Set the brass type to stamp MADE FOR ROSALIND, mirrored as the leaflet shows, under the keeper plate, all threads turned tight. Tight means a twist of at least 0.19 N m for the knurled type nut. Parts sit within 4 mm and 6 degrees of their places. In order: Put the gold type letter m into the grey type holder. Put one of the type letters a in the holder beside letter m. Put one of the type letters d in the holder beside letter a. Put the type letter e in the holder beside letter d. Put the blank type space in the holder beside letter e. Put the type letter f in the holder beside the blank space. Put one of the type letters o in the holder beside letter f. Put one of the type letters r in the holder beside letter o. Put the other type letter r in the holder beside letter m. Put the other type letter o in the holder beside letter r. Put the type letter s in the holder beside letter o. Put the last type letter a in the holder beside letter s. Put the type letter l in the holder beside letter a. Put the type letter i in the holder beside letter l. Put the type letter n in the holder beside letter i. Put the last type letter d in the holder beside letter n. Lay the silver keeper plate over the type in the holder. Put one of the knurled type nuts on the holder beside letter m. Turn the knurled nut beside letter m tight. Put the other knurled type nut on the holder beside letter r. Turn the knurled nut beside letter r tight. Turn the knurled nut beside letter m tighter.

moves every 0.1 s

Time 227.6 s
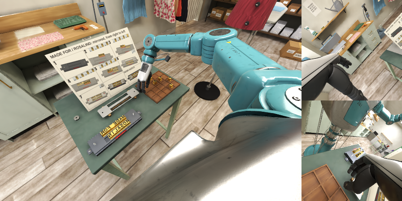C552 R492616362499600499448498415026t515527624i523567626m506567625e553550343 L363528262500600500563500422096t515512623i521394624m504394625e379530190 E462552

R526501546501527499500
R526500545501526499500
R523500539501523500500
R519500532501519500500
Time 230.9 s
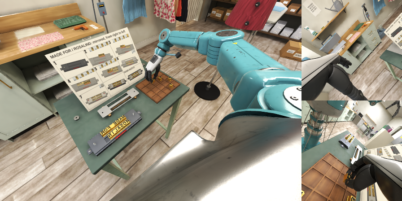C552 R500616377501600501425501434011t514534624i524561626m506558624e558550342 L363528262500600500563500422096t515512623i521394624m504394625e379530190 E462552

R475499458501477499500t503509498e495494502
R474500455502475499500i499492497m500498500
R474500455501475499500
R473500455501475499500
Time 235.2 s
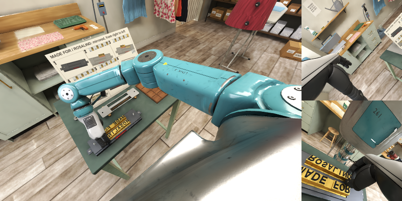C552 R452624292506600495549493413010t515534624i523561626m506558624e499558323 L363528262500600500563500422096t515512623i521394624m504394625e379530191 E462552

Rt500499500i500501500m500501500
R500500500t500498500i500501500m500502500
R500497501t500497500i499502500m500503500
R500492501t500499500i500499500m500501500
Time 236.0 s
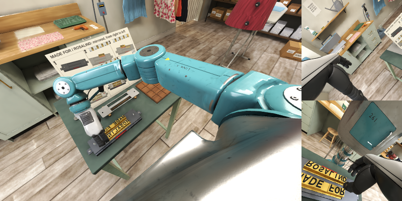C552 R452617293506600495547493412035t515522624i523573625m506571625e501555326 L363528262500600500563500422096t515512623i521394624m504394625e379530191 E462552

R502498515500523500500t500483500i500516500m500518501e522496517
R503500522501533500500e534498523
R503500525501539501500e542499524
R503500527501541501500e546498522
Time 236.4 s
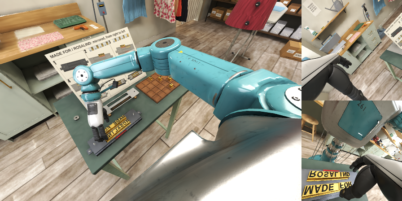C552 R452616301503600495504495400068t515506624i523588625m506588626e514553334 L363528262500600500562500422096t515512623i521394624m504394625e379529190 E462552

R503500527501542501500e546496518
R503500527501543500500e544494515
R503500527501543500500e541491511
R503500527501542500500e537488508
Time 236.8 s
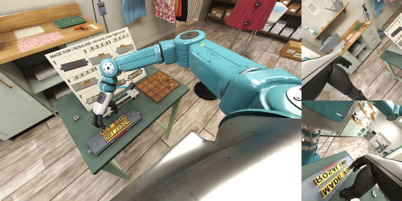C552 R453616313500600496443497418069t515505624i523588625m506589626e533551341 L363528262500600500562500422096t515512623i521394624m504394625e379530190 E462552

R503500527501542500500e531482506
R502500526501542500500e521476504
R502500524501538500500e511469502
R502499521500534500500e507475501
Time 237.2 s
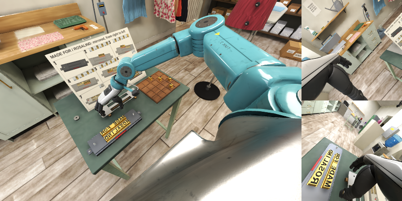C552 R454616325498600499406498465069t515505624i523588625m506589626e542541343 L363528262500600500562500422096t515512623i521394624m504394625e379530190 E462552

R502500519499533499500e511497501
R502500521500535499500e514519500
R502500525501539499500e511524499
R502500527501542500500e503518499
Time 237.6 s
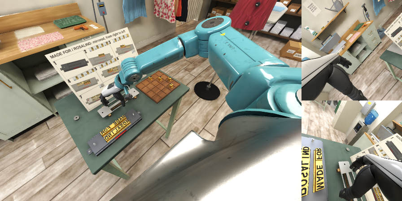C552 R455616334499600499401499517069t515505624i523588625m506589626e547544343 L363528262500600500562500422096t515512623i521394624m504394625e379530190 E462552

R501502527501541500500
R500506524500536499500
R501509519500530499500
R501507511500518499500
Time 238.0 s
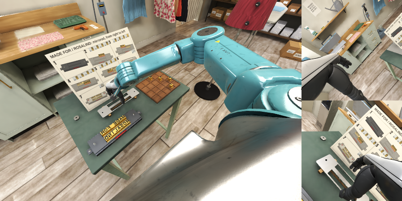C552 R456618344500600499424500565069t515505624i523588625m506589626e544550343 L363528262500600500563500422096t515512623i521394624m504394625e379530191 E462552

R501504505501508500500
R500503502
R500503500
R500502500500500499500
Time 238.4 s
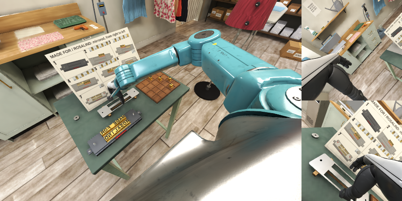C552 R456620345499600500429499570069t515505624i523588625m506589626e543551343 L363528262500600500563500422096t515512623i521394624m504394625e379529191 E462552

R500502500
R500501500
hold
hold
R500502500
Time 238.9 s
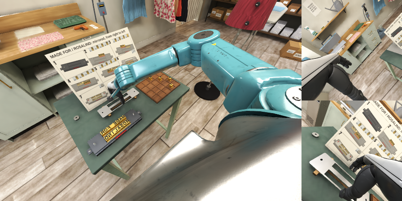C552 R456620345500600500429500570069t515505624i523588625m506589626e543551343 L363528262500600500563500422096t515512623i521394624m504394625e379530191 E462552

R500506500
R500511500
R500514501
R501513501e498504499
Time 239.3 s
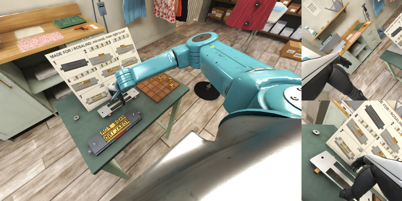C552 R456624345500600500429500570069t515505624i523588625m506589626e542554342 L363528262500600500563500422096t515512623i521394624m504394625e379530191 E462552

R500509500t500504500i500497500m500497500e500501500
R500505500500501501500t500506500i500495500m500495500
R500504500t500506500m500495500
R500502500500500500500t500505500i500495500m500495500
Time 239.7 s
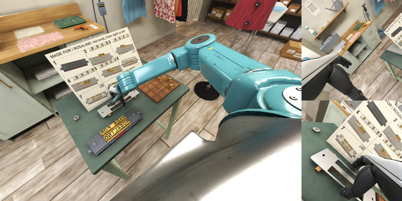C552 R456627345500600500429500571060t515510624i523584625m506584626e542555342 L363528262500600500563500422096t515512623i521394624m504394625e379529191 E462552

Rt500499500i500495500m500495500
R500500500t500499500i501500500m500499500
Rt500509500i500498500m500497499
Rt501518498i500494499m500494498
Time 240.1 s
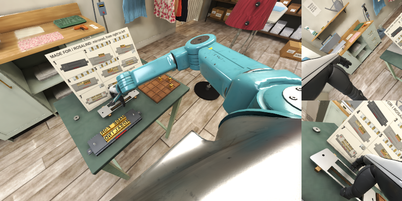C552 R456627345500600500429500570058t515510624i524582625m506582626e542555342 L363528262500600500563500422096t515512623i521394624m504394625e379529191 E462552

Rt501523497i499490499m500491498
Rm500490498
Rt501522497i499488499m500488498
hold
R500497500
R500493500
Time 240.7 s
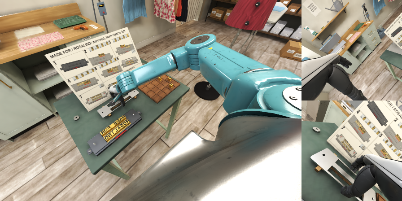C552 R456627345500600500429500570055t515512624i524581625m506582625e542555342 L363528262500600500563500422096t515512623i521394624m504394625e379529191 E462552

R500486500
R500480500
R500477499
R500479495
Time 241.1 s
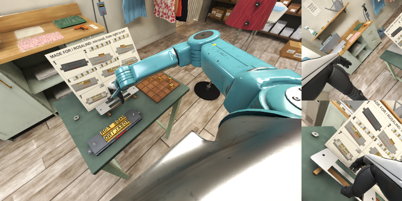C552 R456620345500600500429500570055t515512624i524581625m506581625e543551343 L363528262500600500563500422096t515512623i521394624m504394625e379529191 E462552

R501485487
R502492477e497495500
R502497467e494498500
R502499459e489503499
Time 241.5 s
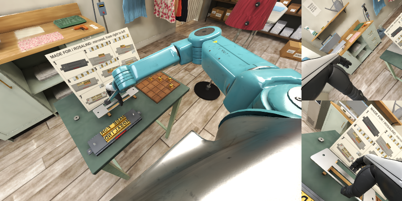C552 R457616336500600500429500570055t515512624i524581625m506581625e542549343 L363528262500600500563500422096t515512623i521394624m504394625e379530190 E462552

R503501456e486506498
R503500457e483506497
R503502457e480508496
R503503458e479510495
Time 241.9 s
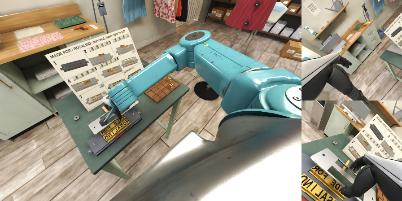C552 R458616317500600500429500571055t515512624i524581625m506581625e535552341 L363528262500600500563500422096t515512623i521394624m504394625e379530191 E462552

R503505465e482511495
R502507474e485510495
R501505485
R500503494
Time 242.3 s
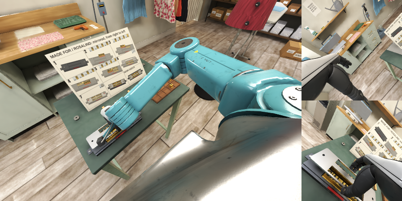C552 R459618305500600500429500571055t515512624i524581625m506581625e528556339 L363528262500600500563500422096t515512623i521394624m504394625e379530191 E462552

R500502499
R500502500
R500502500
hold
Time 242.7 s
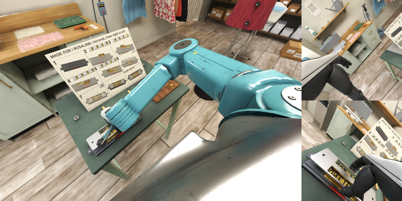C552 R459619305500600500429500570055t515512624i524581625m506581625e528557339 L363528262500600500563500422096t515512623i521394624m504394625e379530191 E462552

hold
hold
R500500501
R500501501499500500500
R501502501
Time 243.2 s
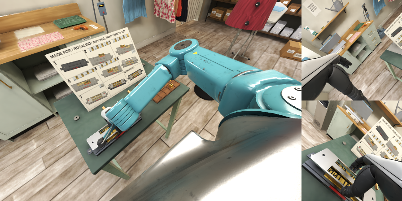C552 R459620305500600499429501570055t515512624i524581625m506581625e528557339 L363528262500600500563500422096t515512623i521394624m504394625e379530191 E462552

R501502500499500500500
R500503500
R500504500
R500504500
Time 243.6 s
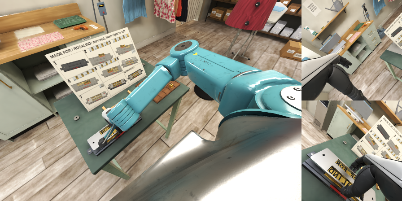C552 R460621305500600499429501570055t515512624i524581625m506581625e529558339 L363528262500600500563500422096t515512623i521394624m504394625e379530191 E462552

R500504500
R500504500t502523496
R500506500
R500500500
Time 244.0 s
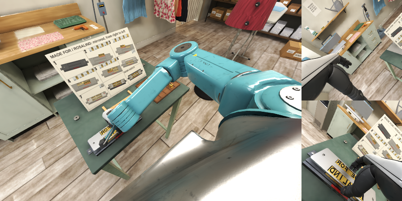C552 R460623305500600498429501570055t516512624i524581625m506581625e529559339 L363528262500600500563500422096t515512623i521394624m504394625e379530191 E462552

hold
hold
hold
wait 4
R500501500
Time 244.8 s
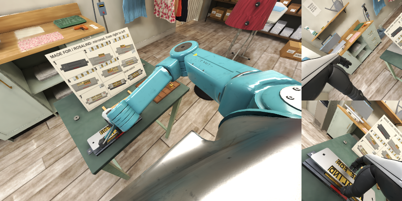C552 R459622305500600498429501570055t516512624i524581625m506582625e529559339 L363528262500600500563500422096t515512623i521394624m504394625e379530191 E462552

R500502500
R501502500
R501502500
R500502500
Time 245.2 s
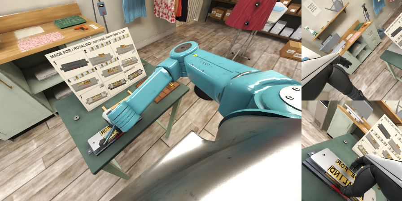C552 R460623305500600498429501570055t516512624i524582625m506582625e529559339 L363528262500600500563500422096t515512623i521394624m504394625e379530191 E462552

R500502500
R500502500
R500502500
R500502500
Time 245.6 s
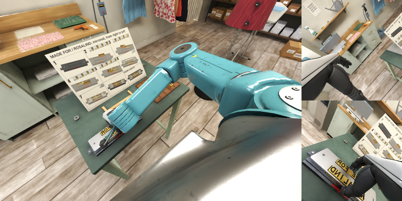C552 R459624305500600499429501570055t516512624i524581625m506582625e529560339 L363528262500600500563500422096t515512623i521394624m504394625e379530191 E462552

R500502500
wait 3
R500500500
hold
hold
R500499501
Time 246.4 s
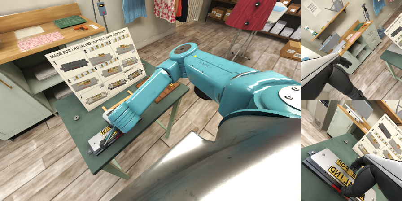C552 R459624305500600499429501570055t516512624i524581625m506581625e529560338 L363528262500600500563500422096t515512623i521394624m504394625e379530191 E462552

R501499501
R500500501
R500501500
R500502500
R500502501t500522496m499490498
R501502501
R501501500
R502500500
hold
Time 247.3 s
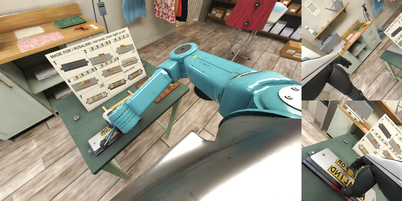C552 R460624305500600499429501570055t516512624i524581625m506581625e530560338 L363528262500600500563500422096t515512623i521394624m504394625e379530191 E462552

R501501500
R500502500
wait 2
R501502499
R501501499
R501500498
R500499499
R499499499
R498500499
